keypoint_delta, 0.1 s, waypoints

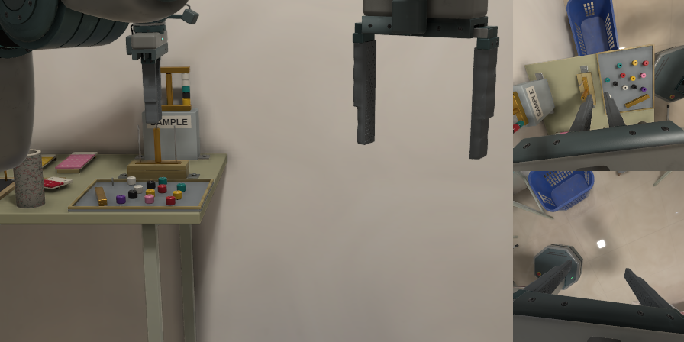R 181 207 947, 0 100 0, 80 0 -60, 128. L -211 306 1677, 0 100 0, -7 0 -100, 27. Camera 1244, -1 25 97, 100 2 0

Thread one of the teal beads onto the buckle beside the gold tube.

R500500500 L547574425502499500502500500
